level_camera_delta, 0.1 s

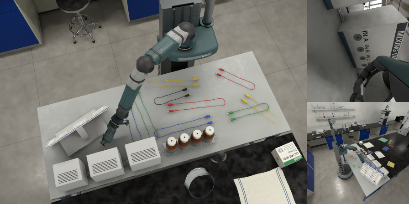R -374 1905 594, -66 75 -8, -11 -20 -97, 0, tips 17 39 106, 20 51 108, 6 44 68. Base. Camera 1943, -3 91 41, 100 3 0

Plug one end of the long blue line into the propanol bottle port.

R489508497499501500501t500501499i501498499m500500501
